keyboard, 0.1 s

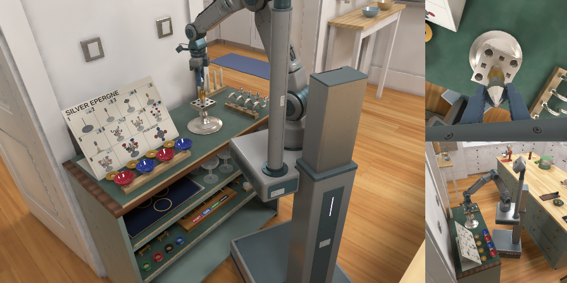R -94 597 1379, 0 100 1, 29 -1 96, 29. Base. Camera 839, -4 55 83, 100 7 0

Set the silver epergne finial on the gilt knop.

> e1 x29
